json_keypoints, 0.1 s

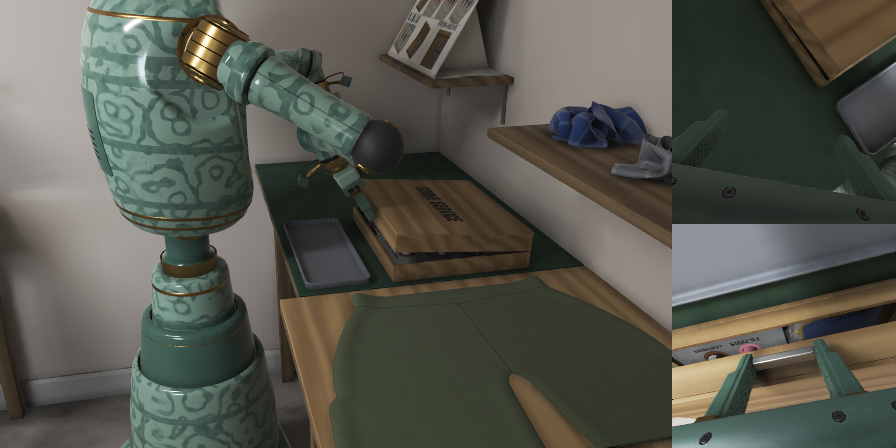R 377 -144 98, 49 -9 -87, 18 98 0, 60. L 426 148 174, 24 -34 -91, -83 -55 -1, 110. Base. Camera -202 -1395 630, 35 86 -38, 93 -38 -1
{"right": {"points": [318.1, -133.0, 201.8, 370.0, -183.2, 97.9, 384.2, -104.5, 97.8]}, "left": {"points": [397.4, 189.0, 283.5, 371.5, 111.8, 174.0, 479.9, 183.5, 174.9]}, "base": [0.0, 0.0, 0.000]}

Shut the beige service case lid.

{"right": {"points": [317.2, -132.7, 197.4, 368.1, -181.1, 92.7, 381.1, -105.1, 92.3]}, "left": {"points": [397.1, 189.2, 283.6, 371.2, 111.9, 174.1, 479.6, 183.6, 175.0]}}
